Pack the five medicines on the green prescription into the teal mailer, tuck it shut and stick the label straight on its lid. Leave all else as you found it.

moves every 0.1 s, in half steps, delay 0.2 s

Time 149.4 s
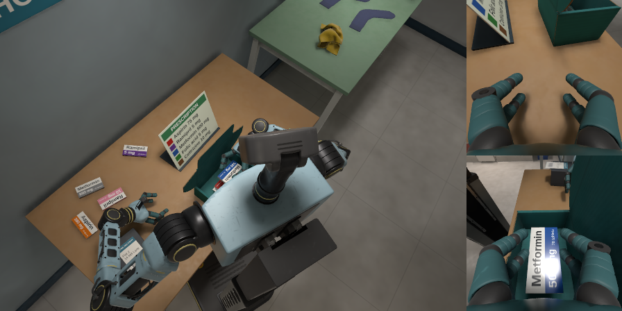C561 R531793388449557436422500562047t519468631i519532631m481532631r481468631e625750387 L458811358561562549563500422064t519540631i519460631m481460631r481540631e447743266

hold
hold
hold
hold
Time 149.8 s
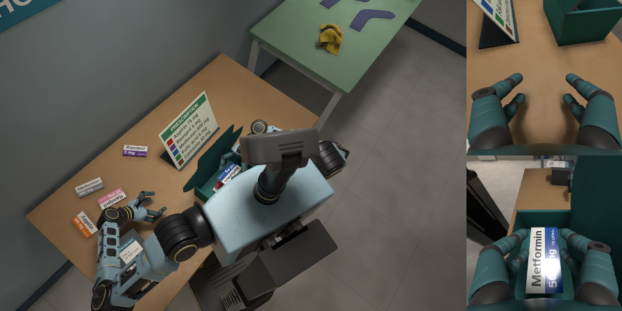C561 R531793388449557436422500562047t519468631i519532631m481532631r481468631e625750387 L458811358560562550563500423064t519540631i519460631m481460631r481540631e447743266

R503500500r500507499 L504498499
hold
hold
Rm500493499
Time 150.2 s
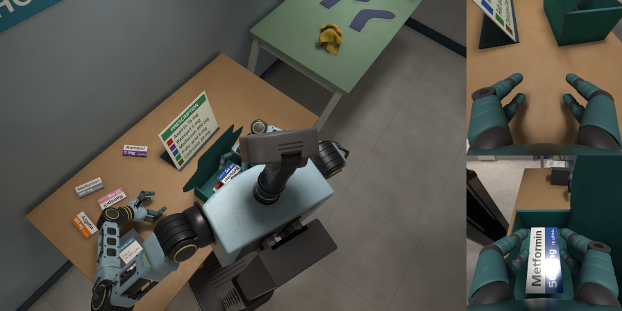C561 R531793388449557436422500563047t519468631i519532631m481532631r481468631e625750387 L458811358560562550563500423064t519540631i519460631m481460631r481540631e447743266

R501498499
hold
R499512496 L485494513500494500500t500512500i500488501m500488500r500512500
R495536491m500493498 L456486543501482499500t500524500i500476501m500476500r500524500
R492558488 L433478572501470499500t500524500i500476500m500475500r500525500
R491568490r500508499 L427472589501464499500i500483499r500517499
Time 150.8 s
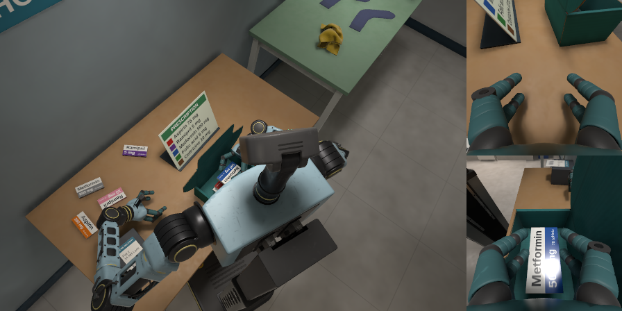C561 R530796388449557436422500562047t519468631i519532631m481532631r481468631e624751386 L455810361558562552566500425084t519551632i519451632m481451632r481549632e447743267

R493564490m500493499 L432466597501460499500m500492499
R499552493 L439464602503458500500
R502534496 L447464605501456501500
R501518499 L453466608501454501500
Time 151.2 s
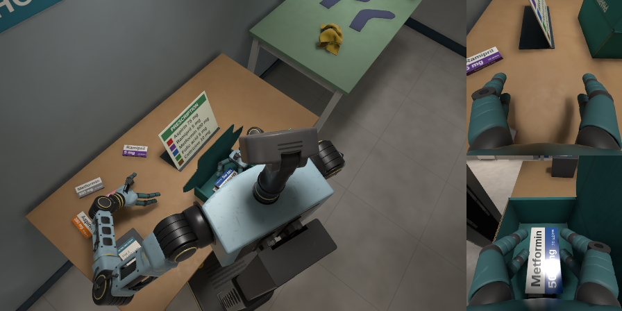C561 R529807386449557436422500562047t519468631i519532631m481532631r481468631e621754384 L442805378546561565582500442112t519566631i519434631m481434631r481565631e445747276

R501506499 L455468611501454501500
L460470613501454501500
L462474613501454501500
Rm500492500 L467482612499456501500
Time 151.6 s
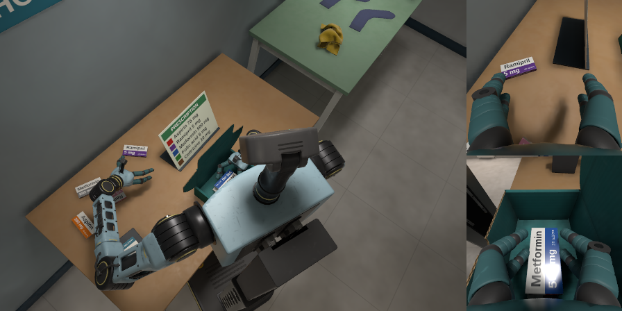C561 R529809386449557436422500563047t519468631i519532631m481532631r481468631e620755384 L434800398527561574594500466112t519566631i519434631m481434631r481566631e444749287

Rr500508499 L473494601499460501500
L481510585500464503500
L487516560501474501500
L494512532
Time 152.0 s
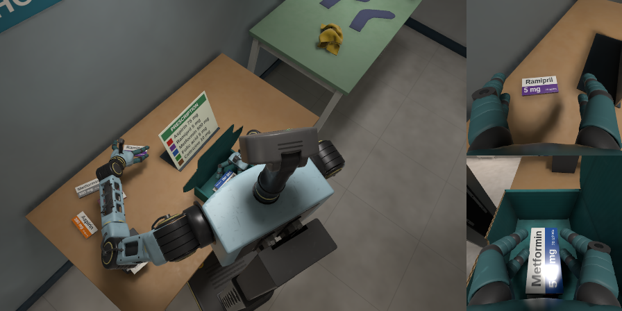C561 R529809386449557436422500563047t519468631i519532631m481532631r481468631e620754384 L427799417508562578600499490112t519566632i519434631m481434631r481566631e447752302

hold
hold
hold
hold
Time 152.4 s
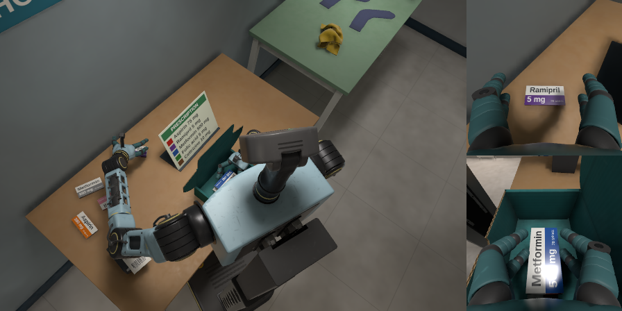C561 R529809386449557436422500563047t519468631i519532631m481532632r481468631e620754384 L426800421503561579600500496112t519566631i519434631m481434631r481566631e448753306

Rm500492498 L503518506
L502538514
L503556521
Rm500492498r500509499 L506562524
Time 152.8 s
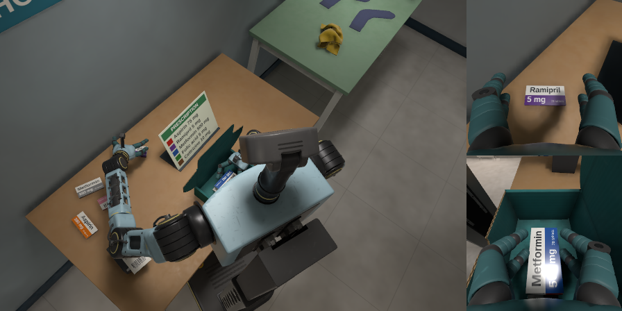C561 R529809386449557436422500563047t519468631i519532631m481532631r481468631e620754384 L426803422503561579600500496112t519566632i519434631m481434631r481566631e449753308

L506562522
L504556516
L501544510
L503534506
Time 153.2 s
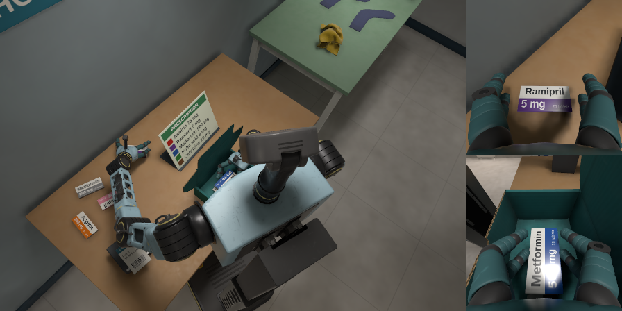C561 R529809386449557436422500563047t519468631i519532631m481532631r481468631e620754384 L427816427503561579600499496112t519566631i519434631m481434631r481566631e453754317

Rm500491499 L501520501
hold
hold
hold
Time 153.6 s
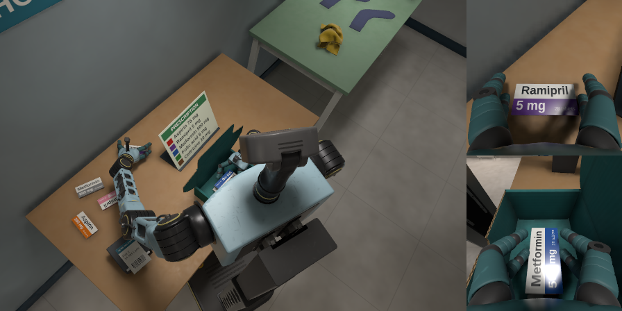C561 R529809386449557436422500563047t519468631i519532631m481532631r481468631e620754384 L427819427503561579600500496112t519566631i519434631m481434631r481566631e455754321

L501498499
hold
Rt500492500i500508500m500501500r500499499 Lt500495500i500505500m500505500r500495500
Rm500502500r500498499
Rt500493500m500504500r500496499 Li500505500r500495500
Rm500504500r500496500 Lt500497500i500504500m500504500r500496500
Rm500505500r500495500 Lt500499500i500502501m500502501r500497501
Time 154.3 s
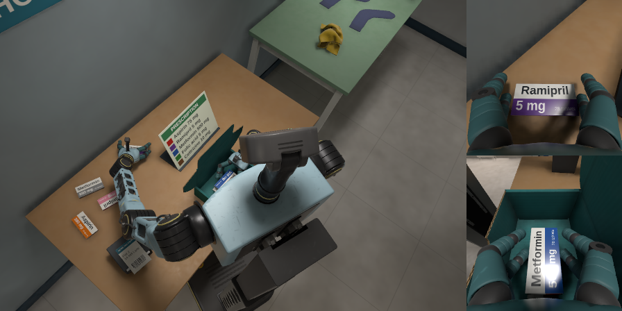C561 R529809386449557436422500563059t519462631i519537631m481533631r481466631e620754384 L427819428503561579600500496108t519562632i519438631m481438631r481562631e455753321

Rm500505500r500495501 Lt500496501i500507502m500508502r500492502
Ri500501500 Lt500493502i500513503m500513503r500487503
Lt500492502i500513503m500515503r500485503
Rr500499500
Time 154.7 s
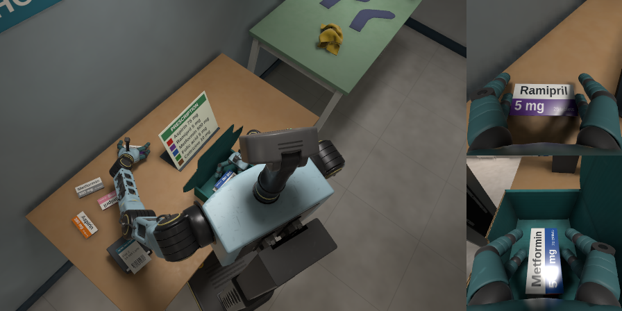C561 R529809386449557436422500563063t519460631i519539631m481538631r481461631e620754384 L427819428503561579600500496100t519559632i519443632m481440632r481559632e455753321

Li500505500
Li500503500
hold
hold
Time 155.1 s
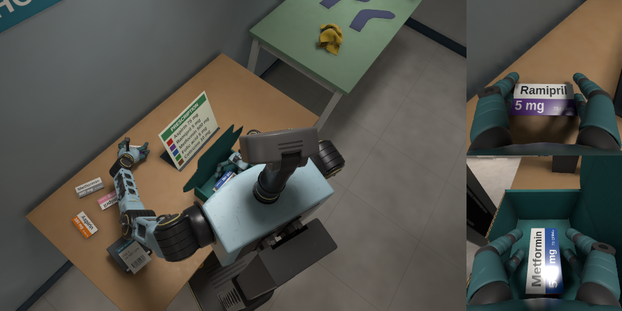C561 R529809386449557436422500563063t519460631i519540631m481540631r481460631e620754384 L427819427503561579600500496081t519552634i519455634m481441632r481558632e455753321

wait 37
R503488500 L501490499
R506470503 L501474499
R508444506 L499454496
R511422506 L498436491
R527408508500506500500 L493426477e466492447
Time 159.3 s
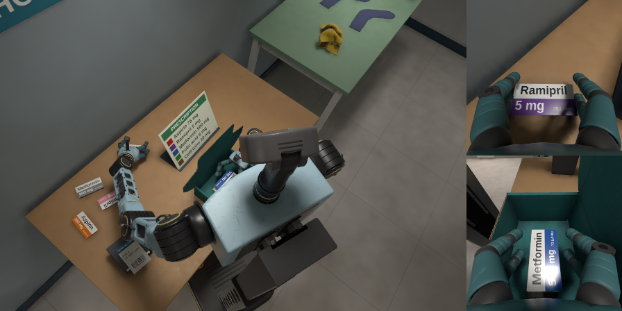C561 R530805387449557436422500563063t519460631i519540631m481540631r481460631e622753385 L427816428503561579600500496081t519552634i519455634m481441632r481558632e454754318

R550406511500516500500 L484420455500500500500
R574422516500528500500 L473424432
R588446528500538500500 L464428416500500500500
R588466549500542500500 L460434409500500500500
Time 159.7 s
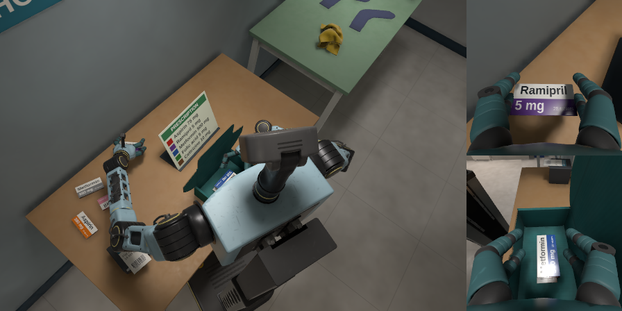C561 R537789390443558442428499569063t519460631i519540631m481540631r481460631e634744385 L424802421502562579600500497081t519552634i519455635m481441632r481558632e447752307

R580472576499544501500 L457438406
R568478595497544503500 L456440407
R563486605497546503500 L457442409
R558496602499544501500 L461446416
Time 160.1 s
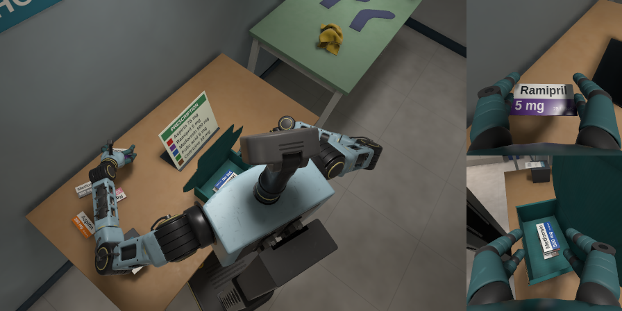C561 R551783402430558458448500586063t519460631i519540631m481540631r481460631e648729381 L417791405502562578600500497081t519552634i519455635m481441632r481558632e441747290

R552504593500538500500 L467450425
R537506570501528499500 L476462444
R521504541501516499500
L494494487
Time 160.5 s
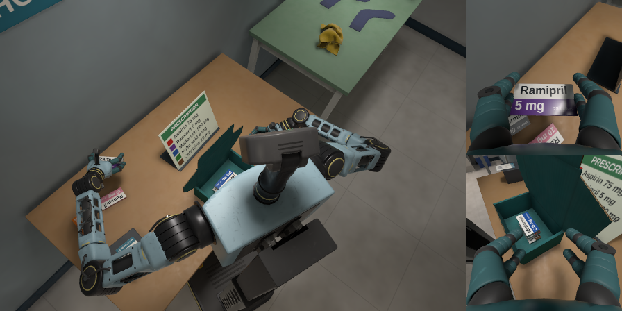C561 R559783418422557475469500595063t519460631i519540631m481540631r481460631e650727378 L411782391502562579600500497081t519552634i519455635m481441632r481558632e437739277

L497498497
hold
hold
R503500497
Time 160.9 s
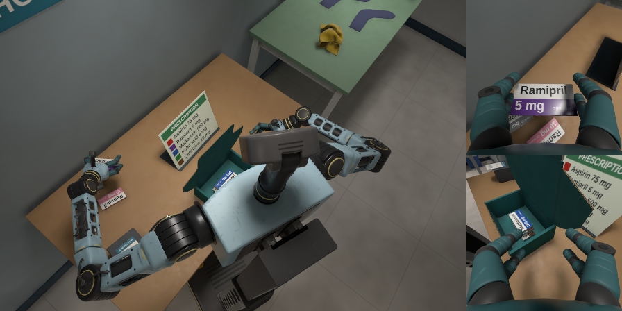C561 R560783421421557477472500596063t519460631i519540631m481540631r481460631e650728377 L410782390502562579600500497081t519552634i519455635m481441632r481558632e437738276

hold
L502500496
hold
L500498497
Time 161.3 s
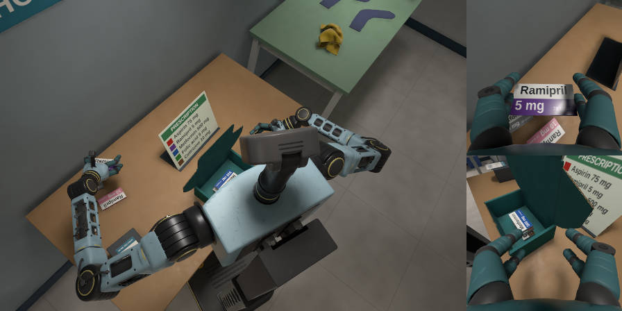C561 R561784421421557477472500596063t519460631i519540631m481540631r481460631e650728377 L410782390502562579600500497081t519552634i519455635m481441632r481558632e437738276

L500498497
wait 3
R500494497e501490504 L501494499
R500484497e501480504 L501482499e497480500
R501466499e500464503 L500466497e497464500
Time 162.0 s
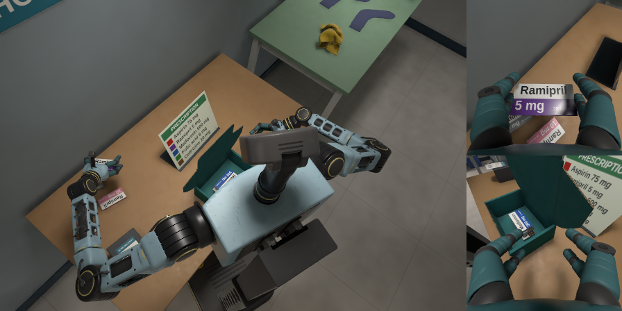C561 R560783421421557477472500596063t519460631i519540631m481540631r481460631e650727377 L410781390502562579600500497081t519552634i519455635m481441632r481558632e437738276

R501450499e501452501 L500450497e497450500
R501436499e503444500 L500436497e497444500
R500438497e503444500 L501438499e497444500
R500444497e500448500 L501442499e500448500
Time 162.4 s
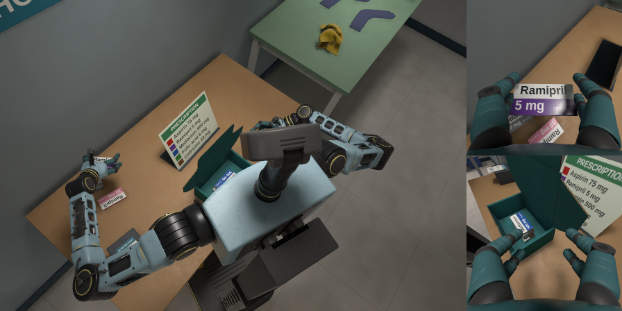C561 R560777421421557477472500596063t519460631i519540631m481540631r481460631e651719378 L410775390502562579600500497081t519552634i519455635m481441632r481558632e436730276

R501448499e500448500 L501448499e500450500
R501450499e500450500 L500450497e500450500
R501454499e500452500 L500454497e501452501
R501464499e497456500 L500462497e503456503
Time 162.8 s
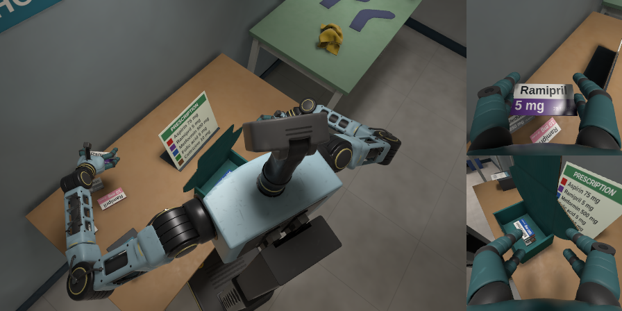C561 R560767421421557477472500596063t519460631i519540631m481540631r481460631e651710378 L410765390502562579600500497081t519552634i519455635m481441632r481558632e436720276

R501478499
hold
hold
R500498497
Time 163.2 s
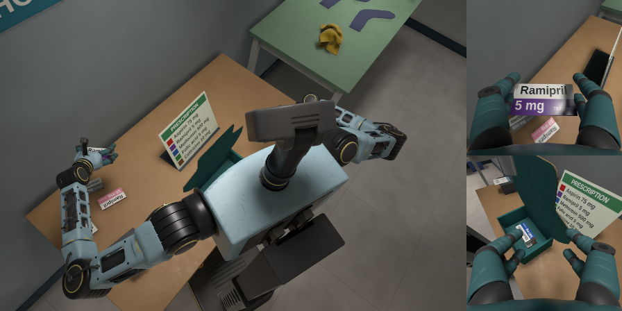C561 R560761421421557477472500596063t519460631i519540631m481540631r481460631e650705378 L410759390502562579600500497081t519552634i519455635m481441632r481558632e437715276

hold
hold
hold
B495494507
L501498499 B487485519
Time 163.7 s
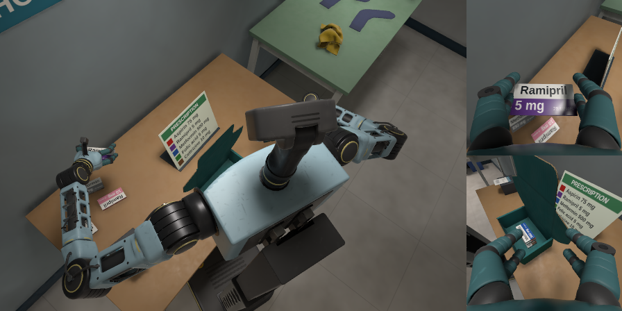C561 R560761421421557477472500596063t519460631i519540631m481540631r481460631e650705378 L410759390502562579600500497081t519552634i519455635m481441632r481558632e437715276

B479474533
L514490495501500501500 B473464543
B467456552
B464452557
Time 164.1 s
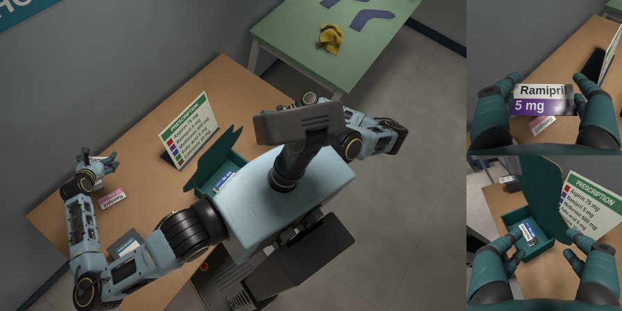C561 R562761419424558470464500593063t519460631i519540631m481540631r481460631e657704384 L415760375496562579600500506081t519552634i519455635m481441632r481558632e453714264

B463451559
B465453557
B468457552
B472464544
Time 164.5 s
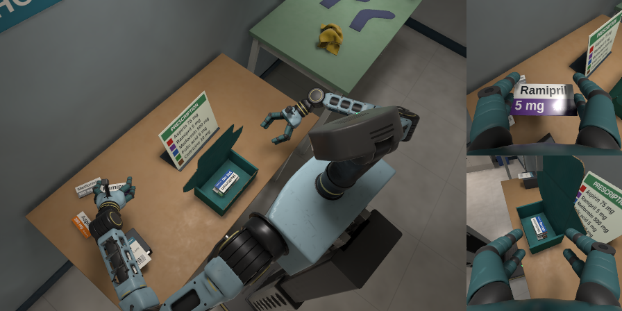C561 R571761418430557458448500585063t519460631i519540631m481540631r481460631e669705400 L434759348482561577597500523081t519552634i519455635m481441632r481558632e489715246

B479473534
B487483521
B495493508
hold
